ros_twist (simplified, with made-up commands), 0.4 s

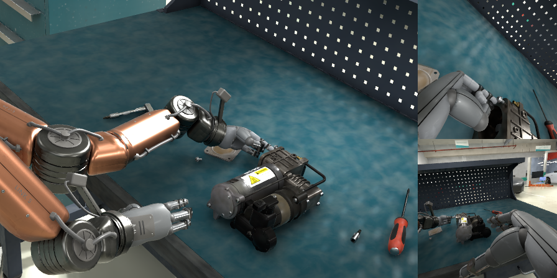R 502 -84 176, -4 86 -51, 97 15 18, 81, tips 13 -10 103, 18 89 104, 3 90 105, -11 90 102. L 705 303 62, 91 -37 -17, -26 -85 46, 0, tips 18 -37 67, 14 -40 105, 5 -37 63, -9 -34 56. Camera 592 -946 874, -1 84 -54, 99 8 9

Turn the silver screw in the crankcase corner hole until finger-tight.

right_twist: {linear: {x: 0.002, y: 0.002, z: 0.001}, angular: {x: 0.00, y: 0.00, z: 0.00}}
right_gripper: {position: 0.081}
right_thumb: {thumb_x: 0.000, thumb_y: 0.000, thumb_z: 0.000}
right_index: {index_x: 0.000, index_y: 0.000, index_z: 0.000}
right_middle: {middle_x: 0.000, middle_y: 0.000, middle_z: 0.000}
right_ring: {ring_x: 0.000, ring_y: 0.000, ring_z: 0.000}
left_twist: {linear: {x: 0.019, y: 0.016, z: 0.020}, angular: {x: 0.00, y: 0.00, z: 0.00}}
left_gripper: {position: 0.000}
left_thumb: {thumb_x: 0.000, thumb_y: 0.000, thumb_z: 0.000}
left_index: {index_x: -0.002, index_y: -0.002, index_z: 0.000}
left_middle: {middle_x: 0.000, middle_y: 0.000, middle_z: 0.000}
left_ring: {ring_x: 0.000, ring_y: 0.000, ring_z: 0.000}
